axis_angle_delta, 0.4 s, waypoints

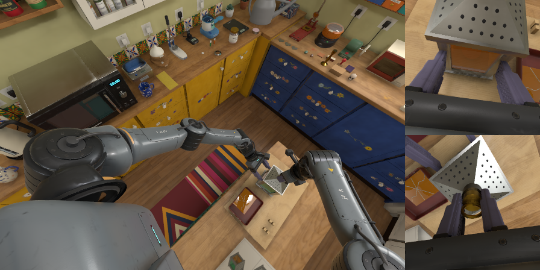R 589 -74 201, 0 0 -100, 98 -21 0, 27. L 573 -8 103, 19 -77 -61, -97 -24 0, 74. Base. Camera 195 50 958, 25 35 -90, 81 -58 0

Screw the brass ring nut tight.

right position: 0.0 0.0 -0.1; rotation: 0.00 0.00 -1.00 49.9; gripper: 0.0
left position: -0.1 0.1 -0.1
base: 0.0 0.0 0.0
